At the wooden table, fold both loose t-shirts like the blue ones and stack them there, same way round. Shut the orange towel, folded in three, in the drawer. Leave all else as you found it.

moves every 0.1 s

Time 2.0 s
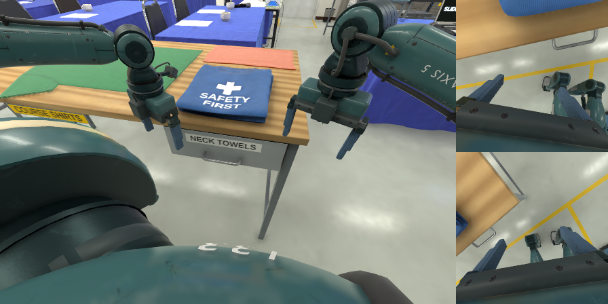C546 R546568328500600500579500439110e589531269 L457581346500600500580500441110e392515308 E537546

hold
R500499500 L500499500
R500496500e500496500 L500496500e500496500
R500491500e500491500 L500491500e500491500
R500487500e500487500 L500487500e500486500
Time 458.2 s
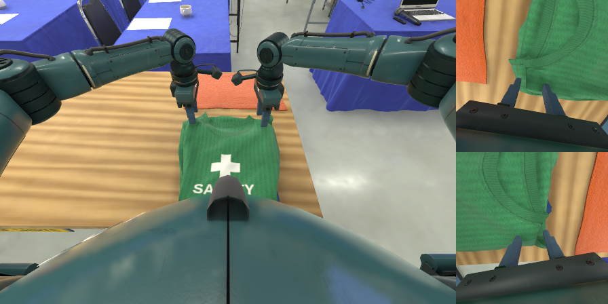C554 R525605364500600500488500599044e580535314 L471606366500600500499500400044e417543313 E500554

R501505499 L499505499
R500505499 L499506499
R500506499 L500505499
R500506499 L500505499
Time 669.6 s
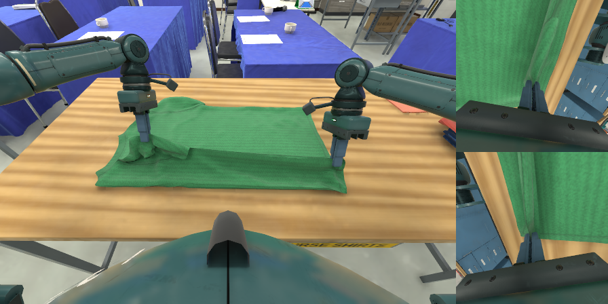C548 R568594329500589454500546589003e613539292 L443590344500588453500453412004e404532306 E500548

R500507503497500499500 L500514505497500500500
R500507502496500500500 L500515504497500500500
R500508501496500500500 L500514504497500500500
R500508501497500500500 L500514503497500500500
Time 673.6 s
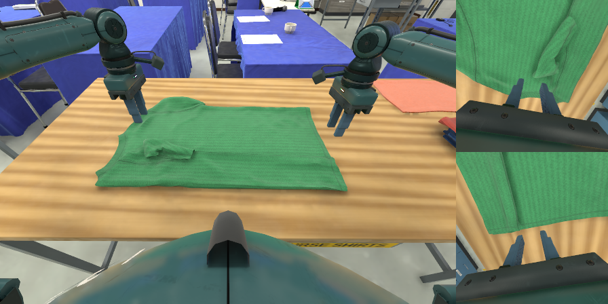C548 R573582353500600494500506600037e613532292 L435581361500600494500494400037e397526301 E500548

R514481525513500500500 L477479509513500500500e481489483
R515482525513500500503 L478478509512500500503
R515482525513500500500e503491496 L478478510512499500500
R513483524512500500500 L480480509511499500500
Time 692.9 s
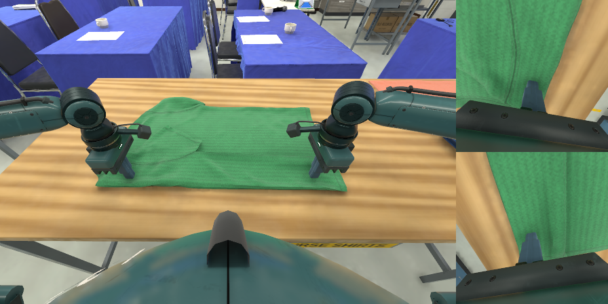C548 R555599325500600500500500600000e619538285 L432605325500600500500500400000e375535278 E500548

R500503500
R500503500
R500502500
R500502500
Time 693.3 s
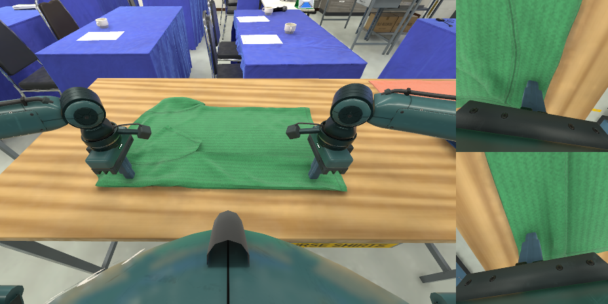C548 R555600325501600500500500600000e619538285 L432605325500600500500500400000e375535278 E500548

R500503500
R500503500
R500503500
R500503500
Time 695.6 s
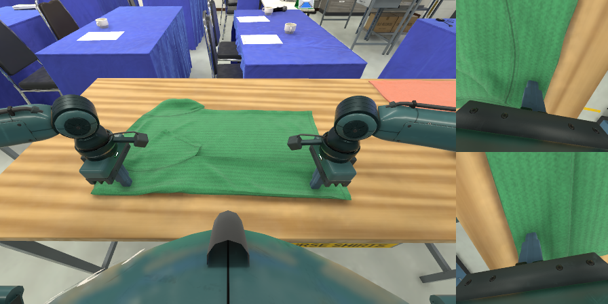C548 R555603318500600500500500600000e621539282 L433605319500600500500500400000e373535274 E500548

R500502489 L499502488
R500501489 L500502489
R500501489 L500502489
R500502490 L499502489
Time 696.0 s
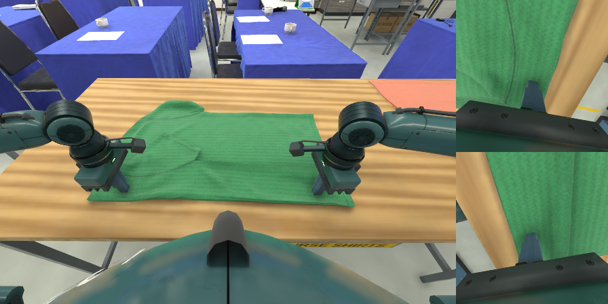C548 R555603314500600500500500600000e622540280 L433605314500600501500501400000e372536271 E500548

R500501489 L499502488
R500501489 L500502489
R500501489 L500502489
R500501490 L500502489
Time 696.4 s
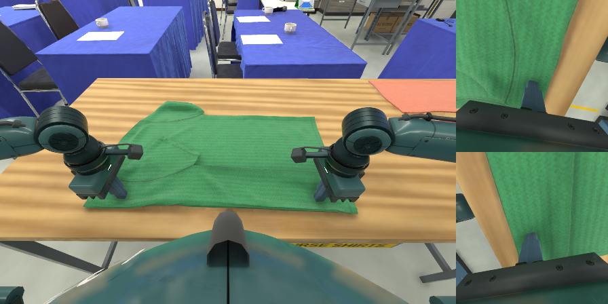C548 R555603309500600500500500600000e623540279 L433605310501600500500500400000e371536268 E500548

R500501489 L499502488
R500501489 L499502489
R500501490 L500502489
R500501491 L500502489
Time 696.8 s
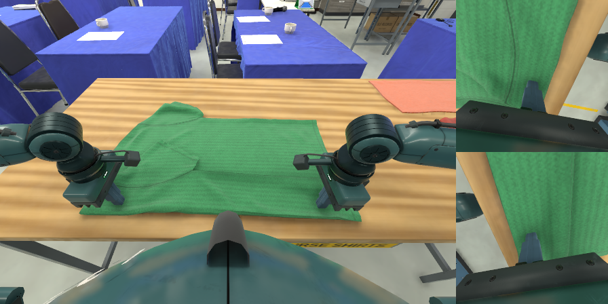C548 R555603305500600500500500600000e624540277 L433605306501600501500501400000e369536266 E500548

R500501494
R500501497 L499502497
hold
hold
hold
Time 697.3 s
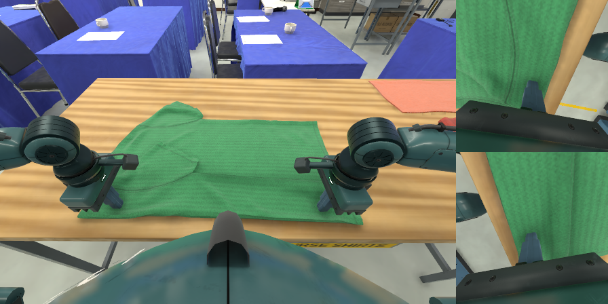C548 R555603303500600500500500600000e625540276 L433605304501600500500500400000e369537265 E500548

R500488500 L500489499
R501475501500500500510 L500476500500500501510
R503473505500500500508 L498472504500500500508
R506479510500500500510 L496475510499500500511
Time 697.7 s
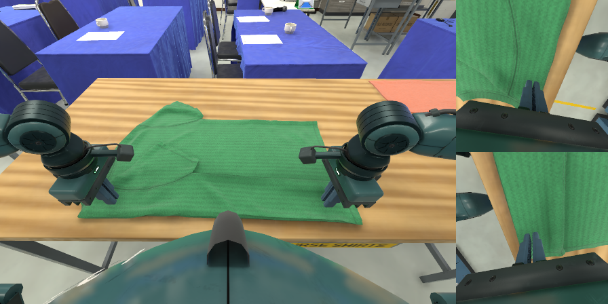C548 R555595304500600500500500600008e625537275 L432597305500600500500500400006e369535264 E500548

R509482517 L494477518
R512483522500500500508e501491499 L493478524500501500510e503489507
R514484527e501491499 L491480529
R516486530500500500505 L489482532500500500505
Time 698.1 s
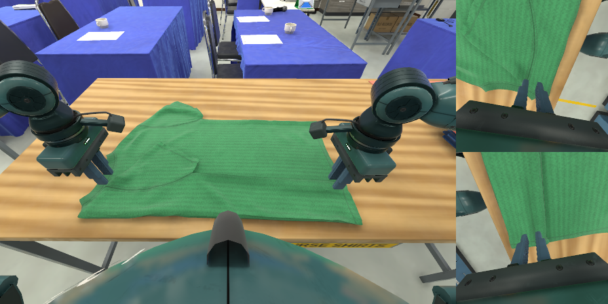C548 R560587313500600500500500600016e626534275 L429587315500600500500500400016e370531267 E500548

R516490533 L490484534
R516492533500500500505 L490487535501500500504
R514494532 L491491534
R511497531500500499503 L493494532501500500503
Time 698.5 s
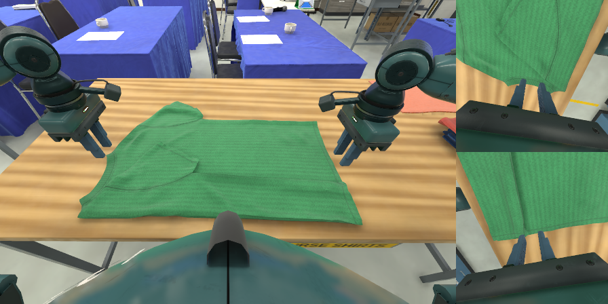C548 R567583326500600500500500600026e624533277 L425582328500600500500500400025e373529274 E500548

R510500530 L494496531
R509500529500500500503 L494498531502500500503
R508500530 L495499531503500500500
R508500531501500500503e490496514 L495499532503500500503e511494515
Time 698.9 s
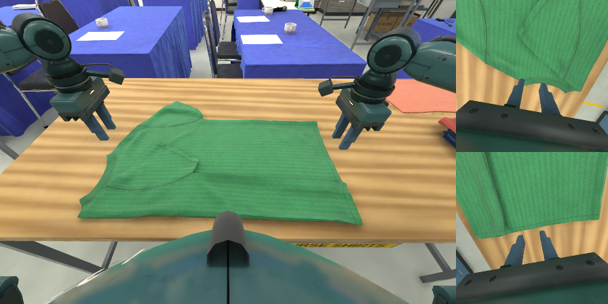C548 R571583341500600499500501600032e620533284 L422580343500600502500502400031e378528281 E500548

R507501531 L495499533503499500500e512494516
R506500531500500500503 L495498533503499501503
R506501532 L496499534502500500500
R506501534500500500503 L497499535502500500503
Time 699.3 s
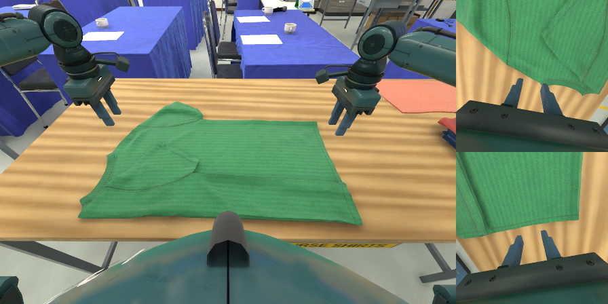C548 R574583355500600499500501600038e614532291 L420580358500600505500505400037e384527289 E500548

R505500534501500500500 L497500535503500500500
R504499532 L497500532503500500500
R502500520 L498500520
L500500507
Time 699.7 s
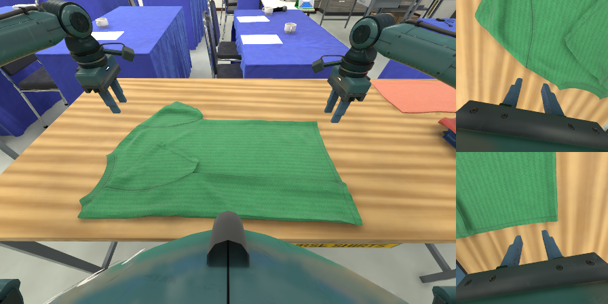C548 R576583367500600499500501600041e606533298 L418580371500600507500507400040e391527296 E500548

hold
hold
B501500500
B509500500
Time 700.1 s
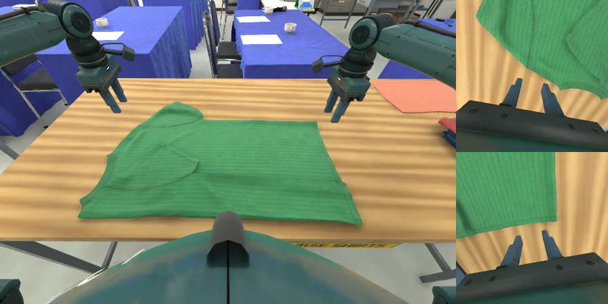C548 R576583367500600500500500600041e606533298 L419580371500600508500508400040e391528296 E500548

B521500500
R500501502 B529500500
B526500500
B513500500
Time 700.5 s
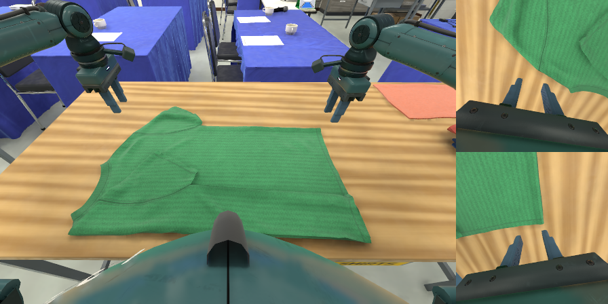C548 R576583367500600500500500600041e606533298 L419580371500600508500508400040e391527295 E500548

hold
hold
hold
hold
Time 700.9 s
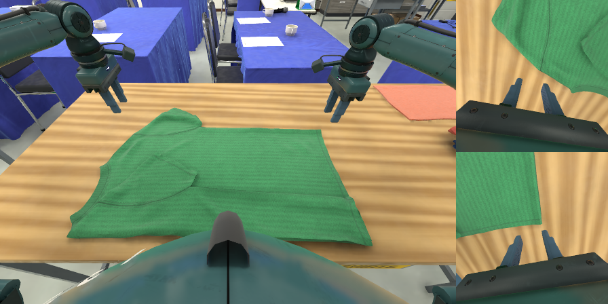C548 R576583367500600500500500600041e606533298 L419580371500600508500508400040e391528296 E500548

hold
hold
R498502501 L509503506501503501500
R497505502499500500500 L518506512502506503500
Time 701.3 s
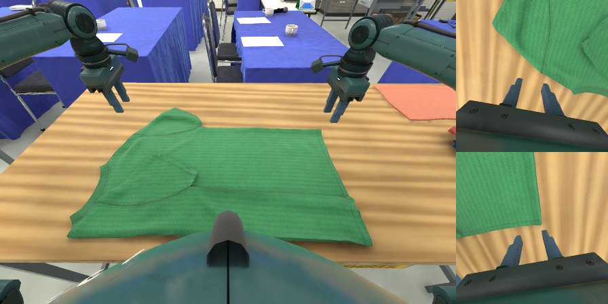C548 R576583368500600500500500600041e606533299 L420580372500600509498509400040e392528297 E500548

R497506502 L521508514502508503500
R497506502499500500500 L520508513502508503500
R496505502499500500500 L520507513502507503500
R496505502499500500500 L520507514502507503497
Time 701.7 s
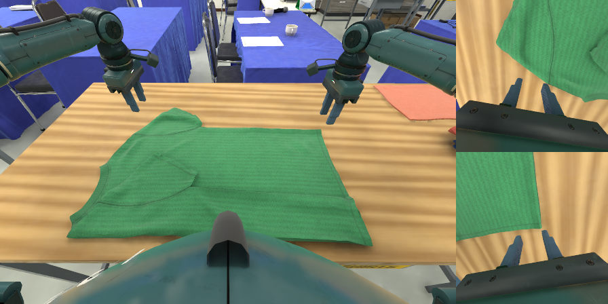C548 R574586368500600498500502600041e604534300 L430584378496599512485511402040e399529303 E500548

R497505502499500500500 L521507514502508503497
R497506502499500500500 L521507513502508503500
R497506502499500500500 L521507513502507503500
R496506502499500500500 L520508514502507503500
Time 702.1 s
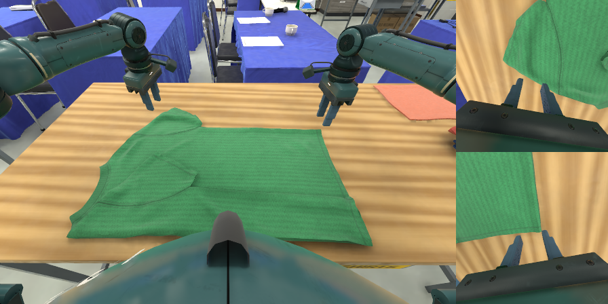C548 R572589369500600496500504600041e602535302 L439587384492599515473513405037e408530308 E500548

R496505502499500500500 L520508514502508503500
R496505502499500500500 L520507514502508503500e523500509
R497505502499500500500 L520506514503507503500
R497505502499500500500 L520506514503507503500
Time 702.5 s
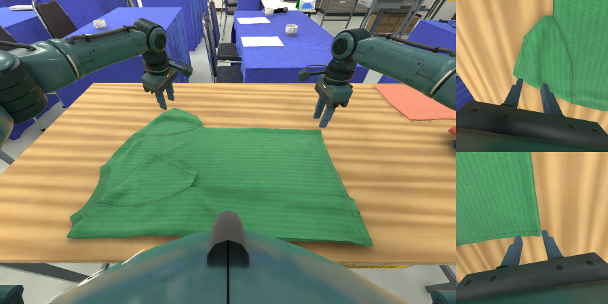C548 R571591370500600495500505600041e600536303 L448590391490598519462514409037e418531312 E500548

R496505502498500500500 L520508513502508503500
R497505502 L519507512502507503500
R498504501 L512504508501504502500
L504501503
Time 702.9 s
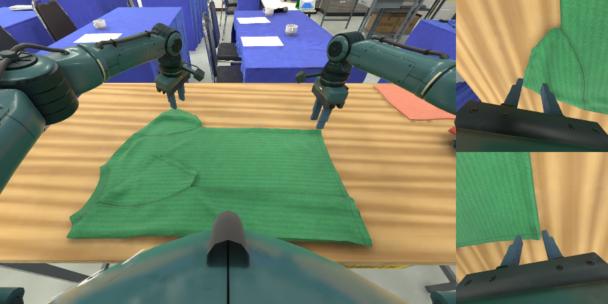C548 R570593371500600493500507600041e598537305 L455593395488597522454514413037e428534315 E500548

hold
hold
R501504500 L499505503
R502508500 L498510505500500501497
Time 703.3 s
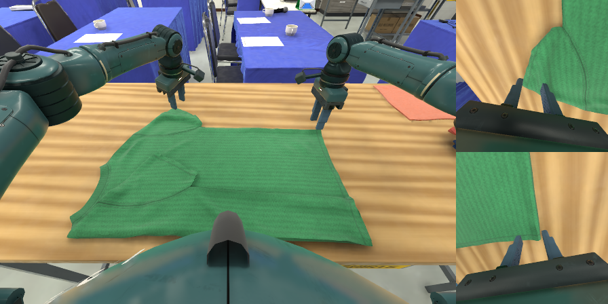C548 R570594371500600493500507600041e598537305 L454594396488597522454514412037e429534315 E500548

R502511500 L497513506499500502500
R501511500 L497512506
R501511500 L498512506499499501500
R501510500 L498512506
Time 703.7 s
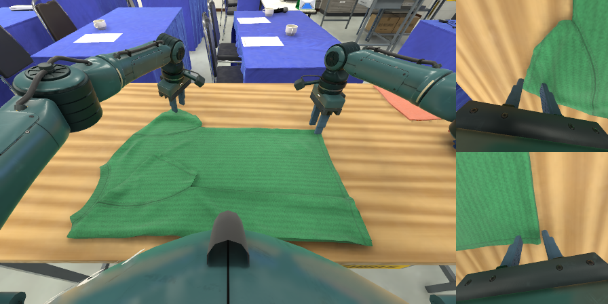C548 R570599371500600493500507600041e598540304 L453600398486597520454511412034e436538316 E500548

R501510500 L498512506499500501500
R501510499 L497511505
R501507499 L499507503500500501500
hold
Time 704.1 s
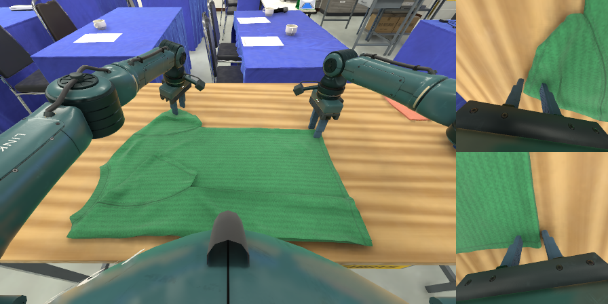C548 R571602371500600493500507600041e598542304 L452603400485597519454510412034e444542316 E500548

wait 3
L500500500
L500501500
L500503500
L500503501
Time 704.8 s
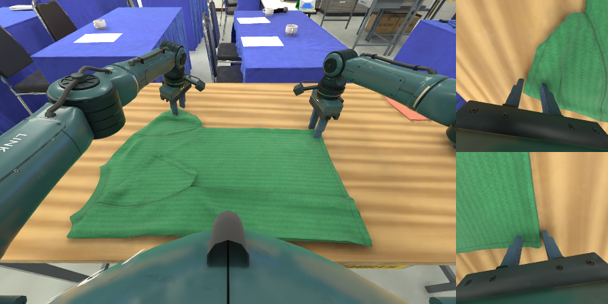C548 R571602371500600493500507600041e598542304 L452604400484597519454510412034e444542316 E500548

L500503501
L500503501
L499503501500500500495
L499503500
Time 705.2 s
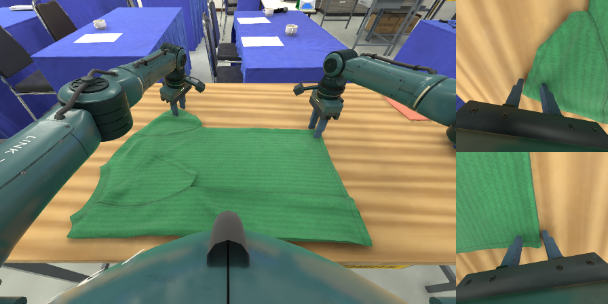C548 R571602371500600493500507600041e598541304 L452605400484597519454510412032e448543316 E500548

L499503499500500500493
L498502498
L498502498500500500495
L498503498
